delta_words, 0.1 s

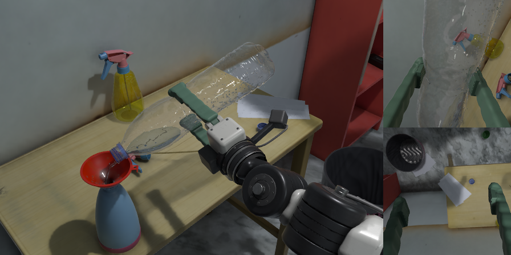R 380 181 835, 0 100 0, -66 0 -75, 124. L -18 420 603, -53 -1 85, 22 96 15, 65. Camera 1369, -1 61 79, 100 2 0

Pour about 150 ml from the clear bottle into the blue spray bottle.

L up 2 tipaway 0 close 3
